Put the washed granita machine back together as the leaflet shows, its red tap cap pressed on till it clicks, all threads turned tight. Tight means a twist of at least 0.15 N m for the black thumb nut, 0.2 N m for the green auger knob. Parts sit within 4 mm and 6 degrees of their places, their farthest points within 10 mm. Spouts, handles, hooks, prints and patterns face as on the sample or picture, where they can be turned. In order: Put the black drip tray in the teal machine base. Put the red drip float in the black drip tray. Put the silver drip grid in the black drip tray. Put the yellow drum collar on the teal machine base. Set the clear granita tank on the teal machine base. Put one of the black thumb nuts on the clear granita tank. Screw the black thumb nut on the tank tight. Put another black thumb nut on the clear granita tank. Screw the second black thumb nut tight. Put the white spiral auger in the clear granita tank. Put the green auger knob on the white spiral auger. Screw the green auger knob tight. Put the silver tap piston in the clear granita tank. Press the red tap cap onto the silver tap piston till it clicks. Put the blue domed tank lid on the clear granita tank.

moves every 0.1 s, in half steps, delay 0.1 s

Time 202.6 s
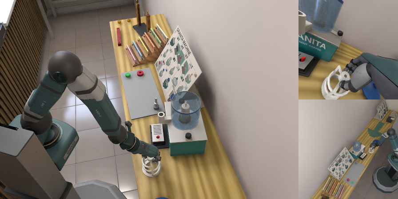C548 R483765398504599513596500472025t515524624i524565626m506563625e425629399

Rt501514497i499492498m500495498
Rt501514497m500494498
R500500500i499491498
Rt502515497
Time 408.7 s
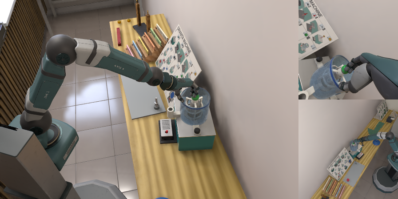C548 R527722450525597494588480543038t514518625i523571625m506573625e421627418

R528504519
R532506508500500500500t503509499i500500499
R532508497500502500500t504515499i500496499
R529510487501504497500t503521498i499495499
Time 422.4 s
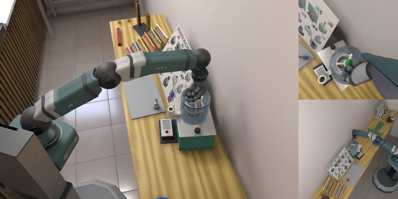C548 R529724447441581495581559507000t515541624i524549624m506549625e450660422

R492500477499616503500i499499500
R489500479501616502500t500504499i499498500
R484498483500616500500
R480498484500616500500
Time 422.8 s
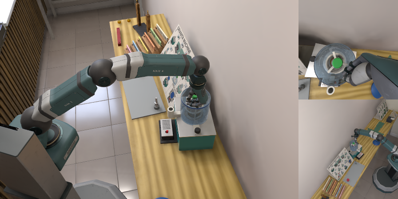C548 R528724444452580536564560452000t515542624i524551625m506550625e446653419

R474504485501616502500
R475506493501614502500
R478502500500608500500t500504499
R480502504500596500500
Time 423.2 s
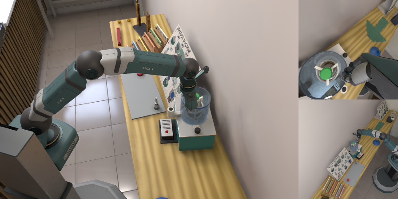C548 R525724443500580560501560420000t515541624i524550625m506548624e436640417

R486502504500560500500
R496502502501524502500
hold
hold
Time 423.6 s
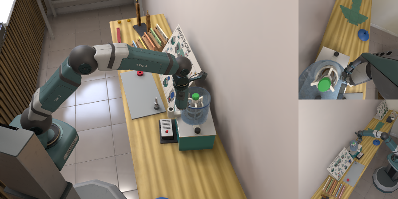C548 R524724443521580557473560425000t515541624i524550625m506549624e434638418

R498500501t500503499
R498496501t500501499i500501500m500503501
R498488501500498500500t500489500i501512501m500514502
R500474500499494498500t500479500i501521500m500524502
R501456497502478495500i500518500m500522500
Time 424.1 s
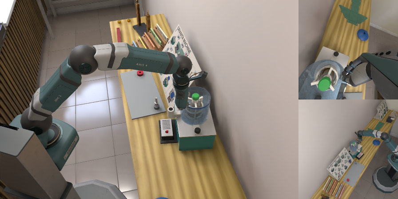C548 R524723443521580557473560425003t515537624i524555626m506556625e434638418

R504444498502462488500i499515499m500513499
R504440500499440483500i499507500
R505444502498424479500
R508454503493412475500
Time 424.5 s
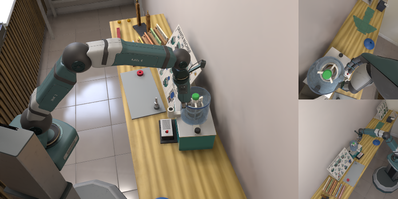C548 R524711443508578562504562421037t515521624i524573625m506573625e430634416

R509466507490408472500
R506476508486406471500
R504482509480406469500
R504492509478408468500
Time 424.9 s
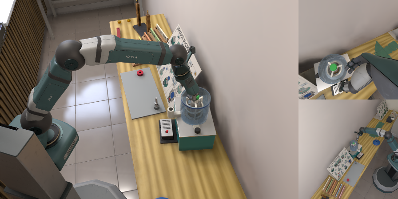C548 R525705444484585549569546444039t515520624i524573626m506573625e425630415

R503498512473408468500
R499506513470410469500
R497514514467412468500
R497522512464414466500
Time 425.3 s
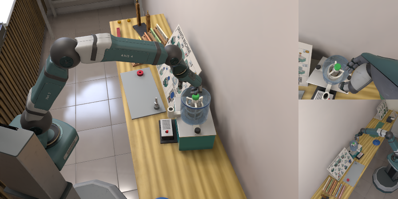C548 R525705445481596522596523486039t515520624i524573626m506573625e423628415

R497530512462418466500
R494540511462424466500
R494550511463432468500
R493558509467444475500
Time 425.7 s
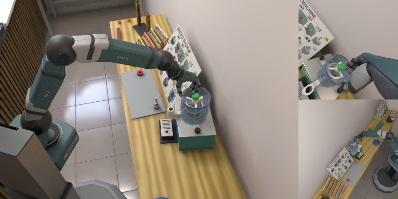C548 R525713446502599489592502539039t515520624i524573626m506573625e420626416

R494560507474458481500
R497550503484476487500
R499534503493490494500t500506500i500494500m500496501
R499518503
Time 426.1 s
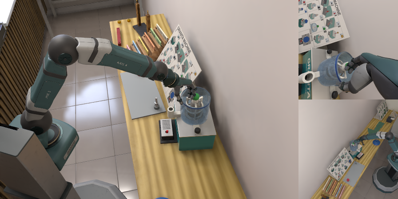C548 R525724447519595476579500561037t515521624i524572626m506573625e421628418

R498510501i500494500m500496500
Rt500504500i500494500m501495500
R499508498499500503500t500504500i500494500m501495500
Ri500494500m501496500
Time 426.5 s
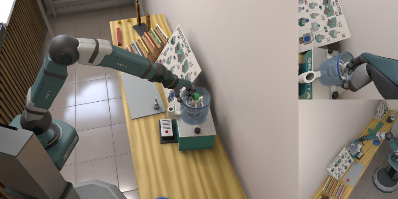C548 R524725447519595476579499562025t515526624i524565626m506567625e421628418

Rt500504500i500494500m500495500
R500500500t500499500i500494500m500495500
Ri500494500m500495500
Ri500493500m500495500
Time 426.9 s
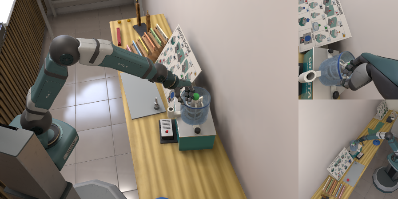C548 R525725447519595476579500562017t516528625i524558626m507561625e422628418

Ri500493500m500495500
Rm500495500
Rm500495500
Rm500495500
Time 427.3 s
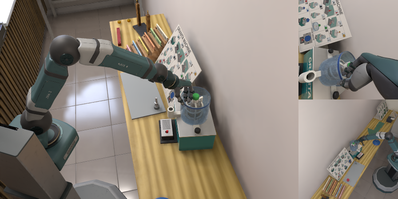C548 R525725447519595476579500562012t515527624i524551626m507555625e422628418

Rt500506499i499497499m500498499
Rt501519495i498492496m499494496
R500500500503502501500t500506500i500500499m500498500
R502498499509512505500t501512497i499495498m499495498
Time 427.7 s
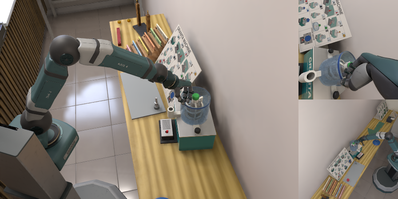C548 R524725447518595476579500562002t515531624i523546624m506550623e422628418

R506498499515522509500t503524491i497490496m499491496
R506500499518528512500t504536482i494483492m498486490
R506498499520530511500t505534483i494486493m499489493
R507500501522530510500t505533484i493486492m499490495
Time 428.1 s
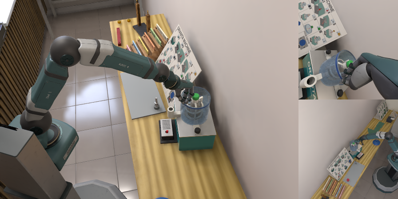C548 R525725446508599486589500546000t514539622i523543623m505543620e423629417

R504504500518528507500t505528486i494487493
R503504501513518505500t505529486
R503504503505508502500t505529485m499491494
hold
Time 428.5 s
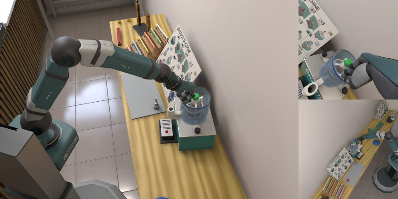C548 R525724446502600494594500534000t514539622i523543623m505542621e423629417

Ri494487493
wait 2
R502502504t505526487i496491495m499495496
Rt503509496i500505500m501509501
Rt501489502i502522503m501523505
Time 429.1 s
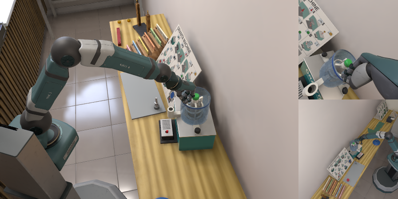C548 R525724446502600494594500534000t514539622i523543623m506543621e423629417

R502502506499498498500t501481503i502525503m502528505
R502502506489482494500t501479503i501520502m501522504
R497504503476466490500t502479502i499514500m500513501
R495502504471458484500t501489500i499507499m499505500
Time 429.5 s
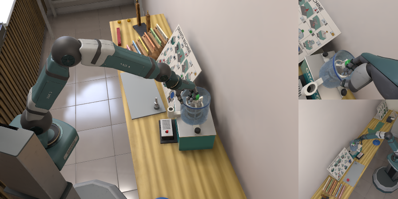C548 R525725447505599489591500541030t515523624i524567626m507569625e423629417

R494502507473458483500t500511500i500493499m500496500
R497502508482472488500t499511500i500494500
R501504506t500509500i500495500
Rt500506500i500495500m500495500
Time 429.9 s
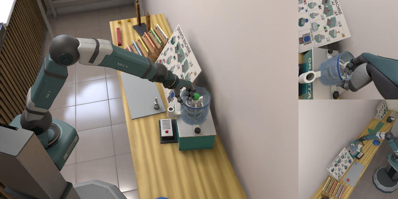C548 R525725447519595476579500561024t515526625i524565625m507566625e422628418

Rt500505500i500495500m500496500
R500500500i500495500m500496500
Rt500499499i500495500m500495500
Ri500495500m500496500
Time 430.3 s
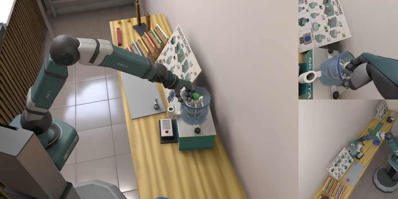C548 R525725447519595476579500561017t515529625i524561625m507561625e422628418

Ri500494500m500495500
Ri500494500m500495500
Ri500494500m500495500
R502500499507510506500m500495500
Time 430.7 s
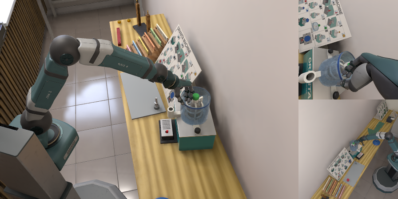C548 R525725447519595476579500561013t515527624i524554626m507555625e422628418

R503498497515522511500t500505500i499497499m500498500
R503498497521530513500t501517496i498492497m499494497
R503498497520530511500t500503501i500499500m500498500
R504500498519530509500t502513496i499494498m499494497
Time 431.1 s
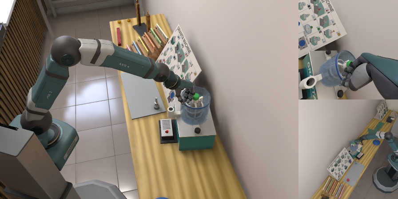C548 R525725447509598484588500548003t514531624i523548624m506550624e423629418

R506500499518528507500t502514496i498495498m499495498
R504500498512518503500t503516495m499494497
Rt503513497i499497499m500497500
Rt503506499i501501501m501500501
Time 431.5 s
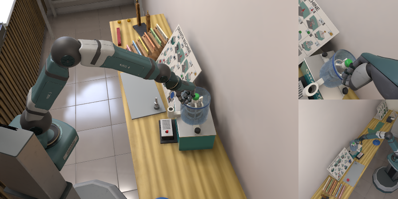C548 R524725446503600494594500534000t513533624i522543623m505546623e423629417

R503502503500500500500t503505499
R503502503
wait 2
R503500501t501503499
Rt500501500
Rt500498500i500502501m500502500
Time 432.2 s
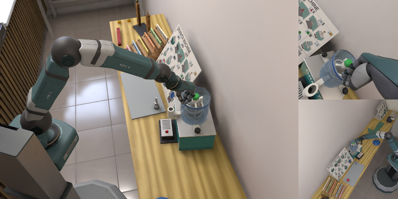C548 R525725446502600494594500534000t513531624i523544624m506546623e423629417

R501500502497496499500t500496500i500504501m500505500
R500500504489482494500t501490500i501515502m501517501
R498500505478466490500t502481500i502526502m500523502
R495500504472458486500t502486500i501521502m500521502
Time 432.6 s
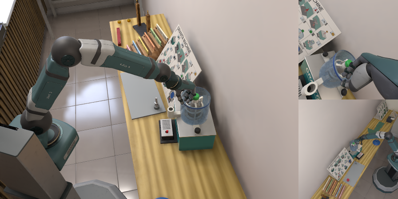C548 R525725447506599489591499541014t513525624i523552625m507555624e423629417

R495502504471458484500t502510500i501504501m500499501
R497502503482472488500t501514500i500493499m500496500
R499504503i500491499
Rt500509500i500491499m500494500
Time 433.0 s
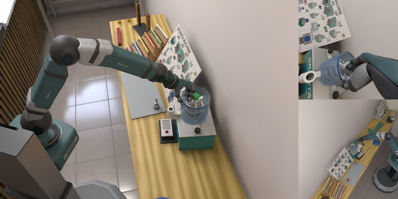C548 R525725447519595476579500562020t515527625i524561626m507562625e422628418

R500500500500500500500t500501500i500494500m500495500
R500500500i500494500
Ri499495500m500494500
hold
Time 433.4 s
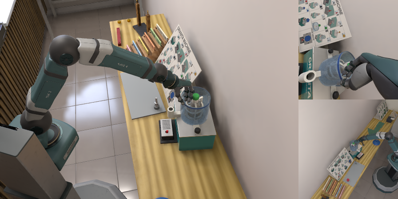C548 R525725447519595476579500562012t515529625i524554626m507558625e422628418

Rm500495500
Rt500506499i500497499m499499499
R500500500501502502500t501517495i498492496m499495496
R502500499509512505500t503530489i496487494m499489493
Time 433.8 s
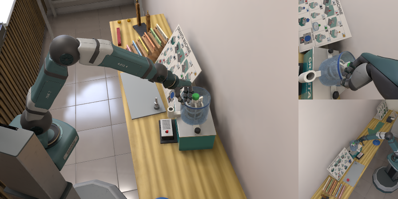C548 R525725447519595476579500562007t515530625i524550625m506553625e422628418

R504500500515524511500t505537482i495484492m499485491
R507498501520528511500t505534483m499489494
R509500501520530511500t505528488m499494498
R506502499519530509500t505525488i497490495
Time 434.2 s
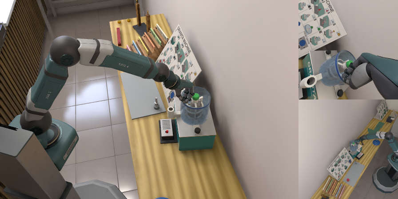C548 R524725446509598484588500548000t514540622i522543623m505545620e422628418

R506504499518528507500t505526488m500494497
R505504502512518503500t505526487m500493496
R503504503505508502500t506527486i496489494m499493495
Rt506528486i496488494m500492495
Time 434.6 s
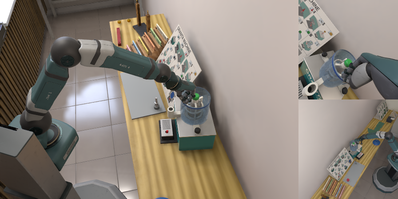C548 R525724446502600494594500534000t513540622i522543623m505545621e423629417

Rt506529485m500492495
Ri496487493
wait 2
R502502506t506525487i498492495m499495496
Rt504508496i502506501m500509502
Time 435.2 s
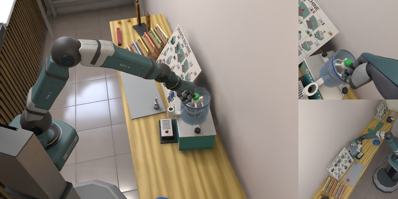C548 R525724446502600494594500534000t513540622i522543623m505545621e423629417

Rt503487501i504524503m500519504
R502502504499498498500t503479502i505528503m500524505
R502502504489482494500t503477503m499523504
R497504503478466490500t502479502i500512500m500514501
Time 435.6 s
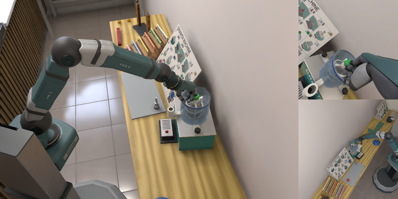C548 R525725447503600493594500535023t515528623i525567626m506565625e423629417

R495500504471458484500t500493501
R496500506473458483500t499510500i499490499m501496500
R497502508482472488500t499510500i500492499m501497500
R501504506i500492500m501497501
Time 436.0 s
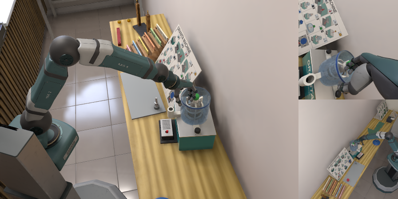C548 R525724446516596479582499557039t516517624i524572626m506570625e422628418

Rt500505500i499493499m500496500
Rt500504500i499494500m500496501
Ri499494500m500495500
Rt500504500i500495500m500495500
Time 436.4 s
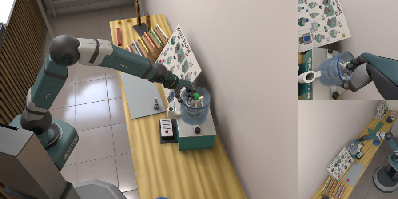C548 R525725447519595476579500561020t516527624i524561625m506564626e422628418

Rt499500500i500494500m500494500
Ri500494500m500495500
Rt500499500i500494500m500495500
R500500500501502502500i500495500m500494500
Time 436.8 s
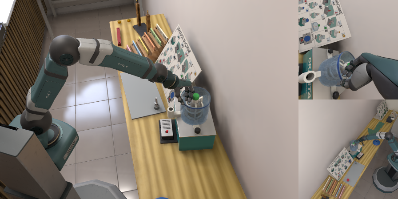C548 R525725447519595476579500561014t515527625i524554626m506557626e422628418

R502500499507510506500m500495500
R503500497515522511500t500506499i500497499m500498499
R503500497518528512500t501518495i498492496m499494496
R503498497520530511500t503531489i496486494m499489493
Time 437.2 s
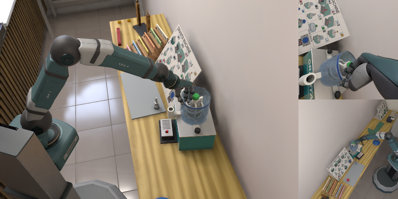C548 R525725447513597480583500555009t515528625i524550626m506552625e422629418

R504498498519530509500t505538482i495484492m499485491
R506498499518528507500
R504502500510518504500t505527487i496490495m499492496
Rt506527487i496490495
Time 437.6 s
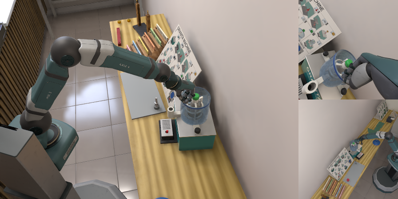C548 R524725446503600492593500537000t513540622i522542622m505545621e423629417

R505504502502502499500t506528486i496489494m500491495
R503504503
R503504503500500500500t506529485
hold
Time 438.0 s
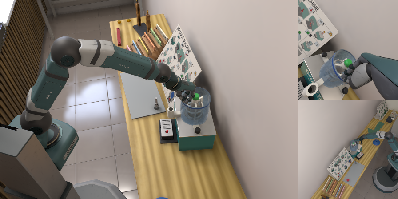C548 R524725446502600494594500533000t513540622i522542623m505545621e423629417

Rm500491494
hold
Rt506528486
R503502503t505518492i499498498m500500498
Rt503498500i502514502m501514502
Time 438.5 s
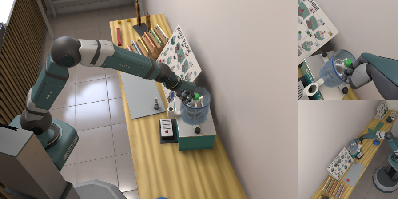C548 R524725446502600494594500533000t513540622i522542623m505545621e423629417

Rt502482503i503527503m501526504
R504500505499496498500t502478503i501528502
R500502504489482494500t502477502i500519501m501517502
R497504503478466490500t502482501i499509500m500507501
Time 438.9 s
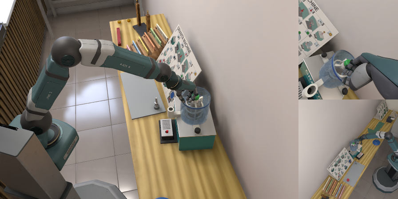C548 R525724447502600494594500534021t514530624i525564625m506567625e423629417

R495500504471456484500t500496500
R496502506471456484500t500511500i500495500m500497501
R497504508480472489500t499511500i500495500
Ri500495500m501496500
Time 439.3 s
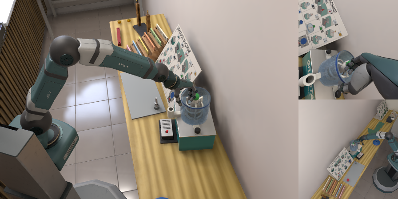C548 R525724446517596477580500560034t515521625i524570625m506569625e422628418

R501504502t500505500i500495500m501496500
R500502500500500500500t500504500i500495500m500496500
Rt500504500i500495500m500496500
Rt500505500i500495500m500495500
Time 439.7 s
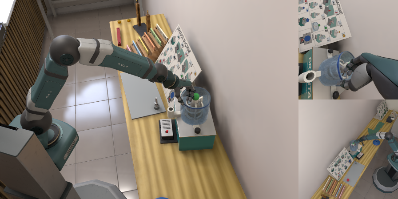C548 R525725447519595476579500561022t515527625i524565625m507564625e422628418

Rt500500499i500495500m500496500
Rt500499500i500495500m500496500
Ri500494500m500495500
R500500500501502502500i500494500
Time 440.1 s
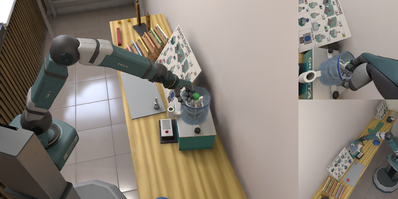C548 R525725447519595476579500561016t515528624i524559626m506559625e422628418

R502500499507512506500i500494500m500495500
R504500498515522509500i500494500m500495500
R504500498520528511500t500502500i500497500m500498500
R503498497520530511500t501513497i498495498m500497498
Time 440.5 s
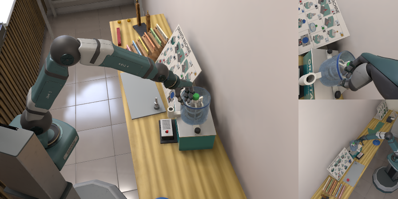C548 R525725447512597481585500553010t515527625i524552626m506553625e423629418

R503498497520530511500t502526492i497490495m499492495
R503498497518528507500t505536484i496486492m498486491
R504498500512518503500t506537482i497489493m498487492
Rt506534484i497489494m499490495
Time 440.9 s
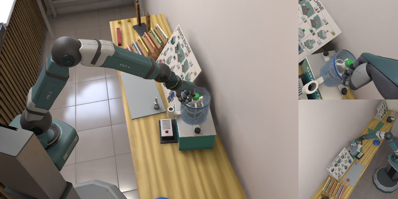C548 R524725446503600492593500536000t514534624i522543623m506546621e423629417

Rt506528487i498492496m498491496
Rt506529486m498490495
Rt506529485i497491495m499490494
Rt507530484
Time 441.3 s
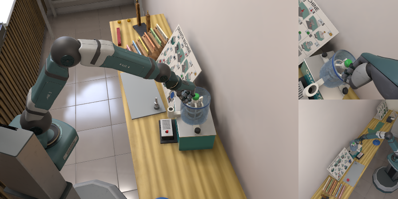C548 R524724447502600494594500533000t513539622i522542622m506546622e423629417

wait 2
Rt506526487i497494496m499493495
R505502502t504509496i501508501m500506500
Rt503489502i502522504m501517503
R503502503497496499500t502481503i502529504m500525504
